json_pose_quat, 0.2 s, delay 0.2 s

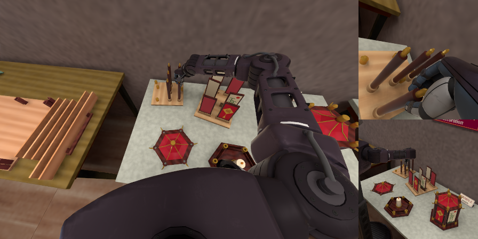R 615 -123 181, 0 0 -100, 92 38 0, 12, tips 13 24 104, 21 48 105, 6 47 105, -8 34 52, -18 34 46. Base. Camera 115 -16 694, 46 -10 -88, -21 -98 0
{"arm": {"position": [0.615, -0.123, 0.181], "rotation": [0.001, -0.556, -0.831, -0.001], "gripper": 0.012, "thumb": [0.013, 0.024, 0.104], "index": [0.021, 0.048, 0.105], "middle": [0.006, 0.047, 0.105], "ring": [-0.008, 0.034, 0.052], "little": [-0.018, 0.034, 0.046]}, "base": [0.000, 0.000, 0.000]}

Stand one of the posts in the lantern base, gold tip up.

{"arm": {"position": [0.616, -0.123, 0.190], "gripper": 0.000, "thumb": [0.014, 0.036, 0.101], "index": [0.019, 0.041, 0.103], "middle": [0.005, 0.041, 0.102], "ring": [-0.008, 0.034, 0.049], "little": [-0.018, 0.034, 0.043]}}
